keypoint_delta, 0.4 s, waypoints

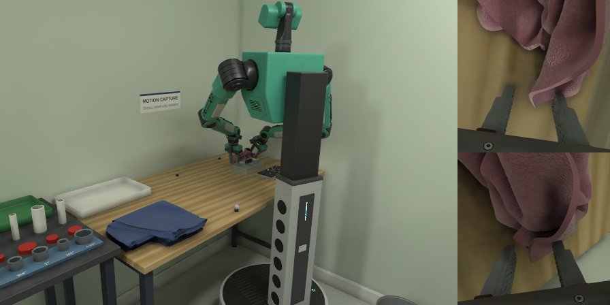R 189 656 2301, -32 81 49, -63 -57 53, 41. L 52 679 2158, 6 99 9, 77 1 -63, 44. Base. Camera 702, 1 27 96, 100 -3 0

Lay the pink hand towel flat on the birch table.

R501501502489488512513509492 L500500500 B500500500
